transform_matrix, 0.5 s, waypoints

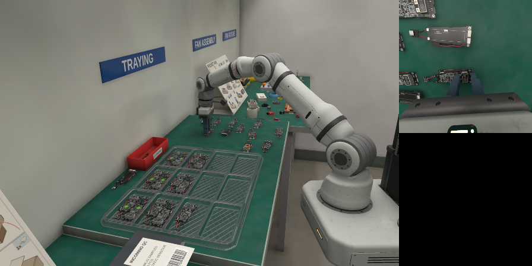R 500 -527 894, 0 0 -100, 25 97 0, 25. Base. Camera 490 873 1410, 3 -93 -35, -100 -2 -3
matrix: -0.968 0.252 -0.004 0.500 0.252 0.968 0.003 -0.527 0.004 0.002 -1.000 0.894; gripper: 0.025
base: 0.000 0.000 0.000

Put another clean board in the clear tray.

matrix: -0.968 0.252 -0.003 0.500 0.252 0.968 0.002 -0.527 0.003 0.001 -1.000 0.894; gripper: 0.009
base: 0.000 0.000 -0.001
